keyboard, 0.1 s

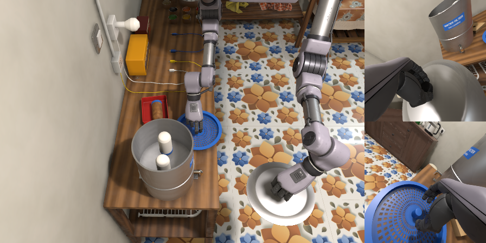R 31 1126 779, 0 100 0, 5 0 -100, 53, tips 14 13 124, 24 80 126, 5 81 125, -11 40 66, -27 38 59. L 306 947 389, 0 100 0, 93 0 37, 25, tips 15 -27 124, 22 -65 126, 5 -67 125, -12 -59 122, -31 -60 109. Base. Camera 1923, -3 81 58, 100 4 0

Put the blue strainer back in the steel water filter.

R> f6 x5 thumb 0 3 0 index 0 -3 0 middle 0 -3 0 L> x15
